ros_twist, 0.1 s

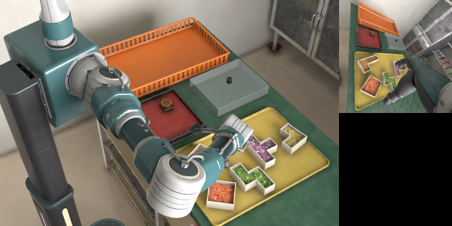R 340 -337 268, 2 0 -100, 79 62 2, 96, tips 15 -12 123, 24 105 124, 6 106 125, -10 40 66, -22 39 60. Base. Camera -368 -899 1338, 46 53 -72, 74 -67 -2

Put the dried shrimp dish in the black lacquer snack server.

twist: {linear: {x: 0.001, y: -0.003, z: -0.027}, angular: {x: 0.00, y: 0.00, z: 0.00}}
gripper: {position: 0.096}
thumb: {thumb_x: 0.000, thumb_y: 0.000, thumb_z: 0.000}
index: {index_x: 0.000, index_y: 0.000, index_z: 0.000}
middle: {middle_x: 0.000, middle_y: 0.000, middle_z: 0.000}
ring: {ring_x: 0.000, ring_y: 0.000, ring_z: 0.000}
little: {little_x: 0.000, little_y: 0.000, little_z: 0.000}
cmd_vel: {linear: {x: 0.000, y: 0.000}, angular: {z: 0.00}}
